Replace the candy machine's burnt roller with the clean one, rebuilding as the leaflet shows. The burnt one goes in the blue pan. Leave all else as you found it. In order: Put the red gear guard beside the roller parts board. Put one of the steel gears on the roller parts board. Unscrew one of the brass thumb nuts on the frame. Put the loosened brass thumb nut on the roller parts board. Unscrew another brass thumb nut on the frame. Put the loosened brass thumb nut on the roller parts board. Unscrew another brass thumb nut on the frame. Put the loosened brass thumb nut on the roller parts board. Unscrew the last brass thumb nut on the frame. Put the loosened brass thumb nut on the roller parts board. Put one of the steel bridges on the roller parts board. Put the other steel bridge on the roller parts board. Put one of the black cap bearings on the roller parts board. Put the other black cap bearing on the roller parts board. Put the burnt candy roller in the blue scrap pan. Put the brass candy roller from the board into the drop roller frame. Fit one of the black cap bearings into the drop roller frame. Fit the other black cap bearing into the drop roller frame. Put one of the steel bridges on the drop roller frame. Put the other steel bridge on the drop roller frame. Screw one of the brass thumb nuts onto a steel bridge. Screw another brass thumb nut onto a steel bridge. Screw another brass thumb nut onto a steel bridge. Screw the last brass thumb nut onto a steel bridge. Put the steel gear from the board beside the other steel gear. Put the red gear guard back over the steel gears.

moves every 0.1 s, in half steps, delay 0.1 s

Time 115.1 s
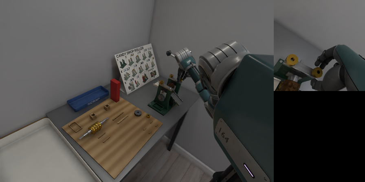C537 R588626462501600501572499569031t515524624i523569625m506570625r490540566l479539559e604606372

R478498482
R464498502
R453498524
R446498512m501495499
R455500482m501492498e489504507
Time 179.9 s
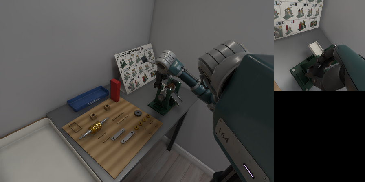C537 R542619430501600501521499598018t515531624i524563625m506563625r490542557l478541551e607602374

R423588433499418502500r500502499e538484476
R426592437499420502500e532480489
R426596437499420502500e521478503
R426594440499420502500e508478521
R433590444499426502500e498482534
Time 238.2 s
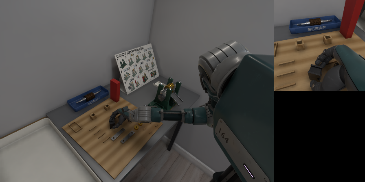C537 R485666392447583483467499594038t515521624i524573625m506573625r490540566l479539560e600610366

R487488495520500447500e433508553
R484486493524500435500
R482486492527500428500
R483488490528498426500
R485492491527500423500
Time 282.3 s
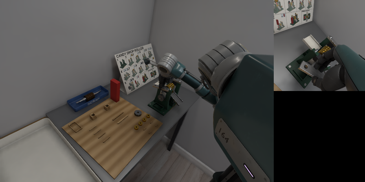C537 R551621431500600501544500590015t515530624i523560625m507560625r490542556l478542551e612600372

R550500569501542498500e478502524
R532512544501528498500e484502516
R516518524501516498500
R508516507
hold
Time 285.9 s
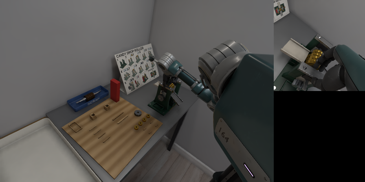C537 R561627445501600501566499575020t514528624i524563625m506562625r490542556l478542551e607602374

R480464472500478500500i500509500m500510500r500499504l501497503e518486506
R467480455500460500500t501496500i500507500m500507500r501497504l501498505e526486492
R452494439500446500500r500499505e534486478
R440502420500428500500r500499505l500500502e543478470
R430510407500414500500r500500504l500500502e550472467
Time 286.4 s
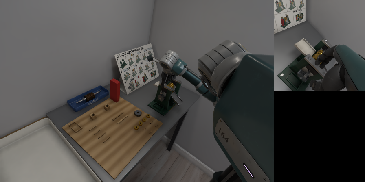C537 R552622433500600501534499594036t515521624i524572625m506573625r490540563l479539556e615598372

R427530403500406500500e554466464
R427552408500402500500l500500502e552460468
R429570411499402502500r500500501e546456481
R431578412499402502500l501500502e536454503
R434580412499402502500e521456527
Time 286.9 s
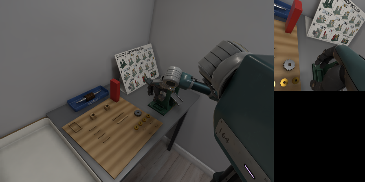C537 R536633413501600501461499592036t515521624i524572625m506573625r490540566l478539559e624590366

R434580415499402502500e500478531
R440574420499410502500e485504521
R446568431499420502500e474520520
R457568447499440502500e472516528
R469572465499458502500
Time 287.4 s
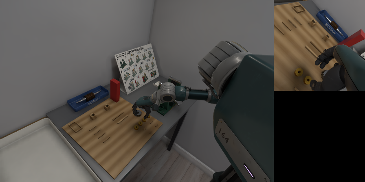C537 R520653393500600501406500535036t515521624i524572625m506573625r490540566l479539560e623588373

R485568482500478500500
R494556494
R499534497
hold
hold
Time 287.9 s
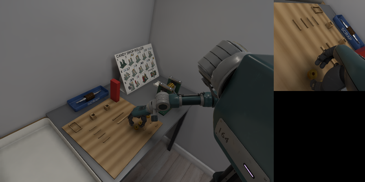C537 R518664391500600501403500526036t515521624i524572625m506573625r490540566l479539560e619591375

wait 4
R498500499
hold
hold
R499512495t500505500i500495500m500495500
R499524495
R499528495t500505500i500494500m500495500
R498522496t500505500i500494500m500495500
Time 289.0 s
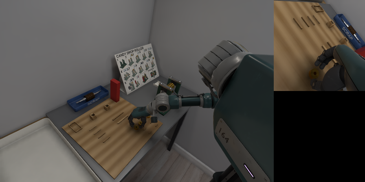C537 R518667391500600501403500526029t515525624i524569626m506569625r490540566l479539560e619592374

R499512497t500504500i500494500m500495500
R499504497t500505500i500494500m500495500
Rt500499500i500499500m500494500
Rt500503499i499497499m500498499
Rt501509497i499495498m500497498r500500498l500500498
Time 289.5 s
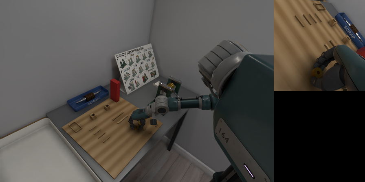C537 R518669390500600501403500526020t515527625i524563626m507562626r490540566l479539560e618593373

Rt501513497i499494498m500497498r500500497l500500497
Rr500500497
R499496497m500496498r500500497l501500497
R499478497r500500497
R500454500r500500497l501501498
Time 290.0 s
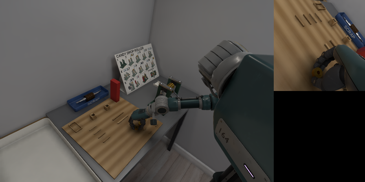C537 R518669390500600501403500526018t515529624i524562625m507562625r490540563l479539556e618593373

R508430514502496501500r500500497l500500498
R519414530500492500500e527432544
R537410555500484500500i499494498m499495498r500501497l500500498e533414543
R548412573500480500500t501512497i499493498l500501498e535424519
R555414584500478500500t501513496m500494498e532456489
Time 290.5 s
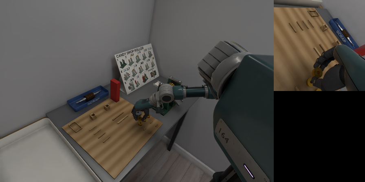C537 R522653396500600501402500521018t515529624i524562625m506562625r490540559l479539553e624581380

R556412582500476500500t501515496i498492498m500494498r499501499l500501499e524486475
R554412581500476500500l500501499e512502479
R555414584500476500500t501514496r500501499e495520488
R557422588500476500500m500493497r500502499l500501499e477542496
R560432591500474500500e460556509
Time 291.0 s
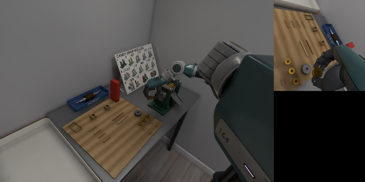C537 R537631418500600501400500501017t515530624i524562626m506563625r490541557l478541551e629576375

R565454599498476499500e442560526
R569476606499476497500e428556543
R572492610499476497500e435528559
R572498610499476497500e451486575
R574500611499476497500
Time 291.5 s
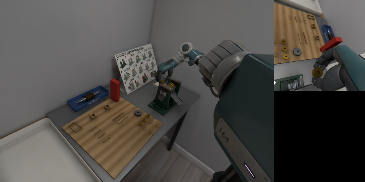C537 R554620443499600501402499480017t515530624i524562626m506562625r490543556l478542551e617588382

R573502608501478498500
R565502599502480497500
R555504584502482497500
R536514556502486497500
R519524530
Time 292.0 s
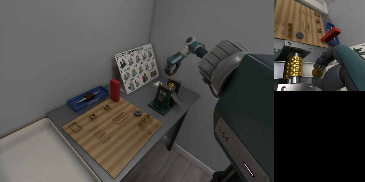C537 R572620469499600500407499462017t515530624i524562626m506562625r490543556l478542551e607575402

R508520510
hold
Rt501509498i499494498m500496499
hold
R498500496
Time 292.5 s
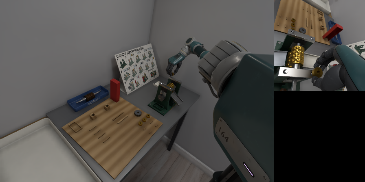C537 R575624474500600501409500460018t515530624i524562626m506563625r490543556l478542551e603572406

Rt501510497
hold
R497498493
hold
R497498493
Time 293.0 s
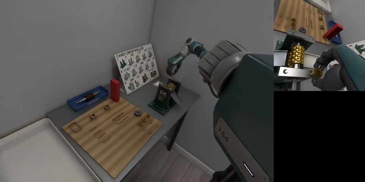C537 R575624473500600501409501460018t515529624i524562626m506563625r490543556l478542551e603573405

hold
hold
hold
R498504496
R498508496
R498510496
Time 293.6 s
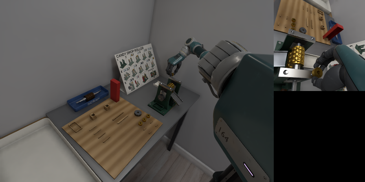C537 R575624473500600501409501460018t515529624i524562626m506563625r490543556l478542551e603573405

R498506496500506500500
R498504496500544500500
R499500495500588500500e544560433
R499500495500614500500t501511497i499494498m500495498e544582410
R498500496500620500500t503513497i499493498
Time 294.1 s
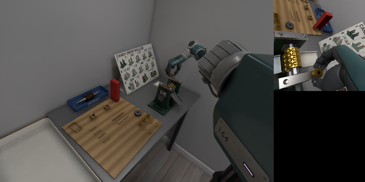C537 R575626473500600501400500497018t514529624i524562625m506563626r490543556l478542551e608579399

R498500496500620500500t504514497m500493497
R499500495500620500500t504514496i498493498e513558424
R498500496500620500500i498492498
R498500496500620500500m499492497e474556454
R498500496503618499500
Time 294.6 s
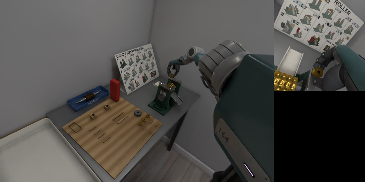C537 R575625473500600500446500584017t514530624i524562626m507563625r490543556l478542551e613595378

R498500496503612499500
R498496496501574498500
R498494496500532500500
R498494496
hold
